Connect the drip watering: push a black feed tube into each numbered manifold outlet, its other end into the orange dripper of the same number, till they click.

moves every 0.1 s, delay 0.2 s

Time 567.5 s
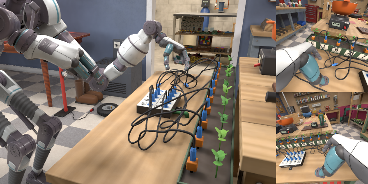C521 R462551413538577552581499441050t521509654i521606655m509555593e318561377 L548580540500579439402488484050t521491653i522394654m509446593e441613590

L500515500499497503500e494504508
L501508500
L501501500500500500500
L500500500
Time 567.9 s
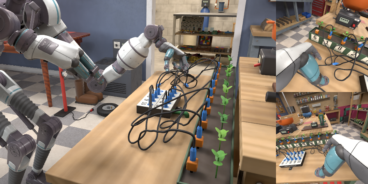C521 R462551413538577552581499441050t521509654i521606655m509555593e318561377 L548586539499575433405478476050t521491653i522394654m509446593e438615591

hold
hold
L499505501
L499509502
L499511502
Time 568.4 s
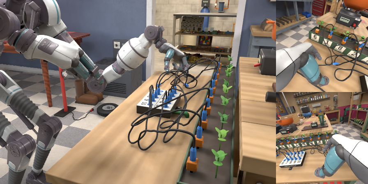C521 R462551413538577552581499441050t521509654i521606655m509555593e318561377 L548586539499575433405477476050t521491653i522394654m509446593e438615591

L499511501
L499510501
L499507501
L496504502
